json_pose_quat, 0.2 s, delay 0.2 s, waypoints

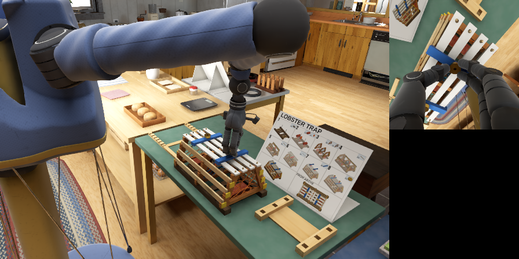R 631 -262 980, -3 -1 -100, -75 -66 3, 16, tips 0 -21 176, 15 18 177, -15 18 177. Camera 96 -1127 1575, 35 82 -45, 92 -39 1
{"arm": {"position": [0.631, -0.262, 0.980], "rotation": [0.010, 0.911, -0.413, -0.010], "gripper": 0.016, "thumb": [0.000, -0.021, 0.176], "index": [0.015, 0.018, 0.177], "middle": [-0.015, 0.018, 0.177]}}

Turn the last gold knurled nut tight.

{"arm": {"position": [0.632, -0.265, 0.980], "rotation": [0.009, 0.681, -0.732, -0.013], "gripper": 0.002, "thumb": [0.000, -0.009, 0.171], "index": [0.015, 0.007, 0.174], "middle": [-0.015, 0.009, 0.174]}}
